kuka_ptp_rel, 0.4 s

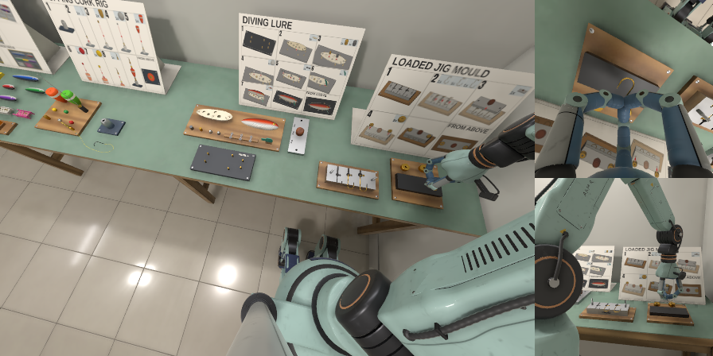R joints 35 18 111 10 42 -128, 348 -258 76, 0 0 -100, 6 100 0, 0, tips 0 -8 133, 7 4 133, -7 4 133. Torso joints 160. Base. Camera 36 221 624, 35 8 -93, 21 -98 0

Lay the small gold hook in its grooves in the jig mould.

PTP_REL {A1 -9.98, A2 -7.61, A3 9.69, A4 -2.30, A5 -3.05, A6 10.38}
